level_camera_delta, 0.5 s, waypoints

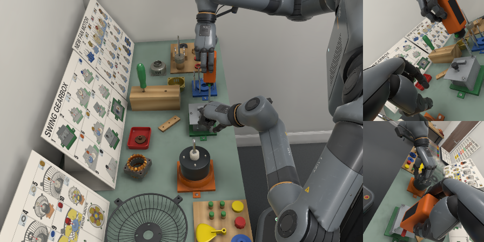R 52 693 972, 1 100 0, -20 0 -98, 36, tips 15 20 123, 26 71 124, 6 73 125, -14 43 56. L 46 783 774, -26 95 19, 77 32 -56, 9, tips 17 -29 124, 25 -64 125, 6 -44 75, -13 -40 67. Base. Camera 933, -4 70 71, 100 6 0

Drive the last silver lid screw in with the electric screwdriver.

R500471458500506499485t505534489i499484495m500483494r500500500 L500500500500500500499t500500500i500500500m500500500r500500499 B500500500
